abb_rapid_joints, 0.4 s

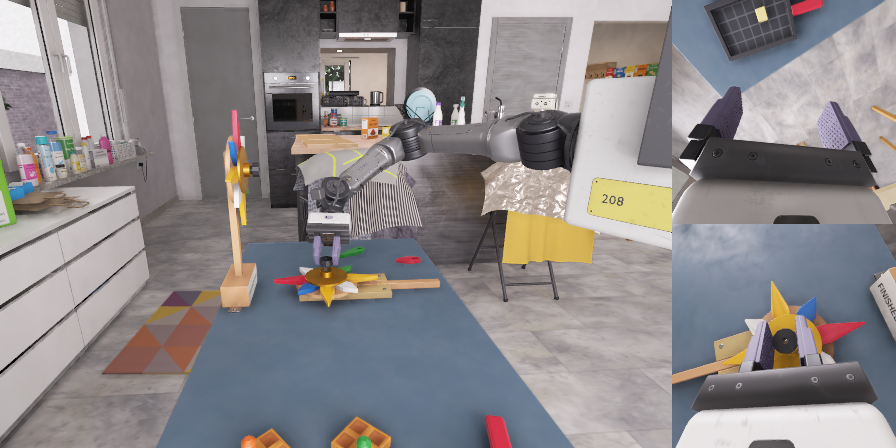R joints 64 87 -85 104 -40 34 -73, 473 -429 843, 49 65 -58, 80 -60 0, 29. L joints 86 54 -63 110 -79 96 -10, 488 235 1048, 10 -30 -95, -93 -37 2, 94. Torso joints 221. Base. Camera 857 248 1159, -49 -82 -30, -85 52 -1
T_ROB_R: MoveAbsJ [63.7,86.7,-84.9,103.6,-40.1,34.1,-73.5], vmax, fine, tool0;
T_ROB_R: g_MoveTo 28.7;
T_ROB_L: MoveAbsJ [86.4,53.8,-62.6,110.3,-78.9,95.7,-9.8], vmax, fine, tool0;
T_ROB_L: g_MoveTo 94.0;
Set_torso [221.5];
Set_base [0.0,0.0,0.0];

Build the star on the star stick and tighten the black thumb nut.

T_ROB_R: MoveAbsJ [63.1,86.3,-85.1,103.2,-39.4,33.7,-74.6], vmax, fine, tool0;
T_ROB_R: g_MoveTo 0.2;
Set_base [-0.1,0.1,0.0];
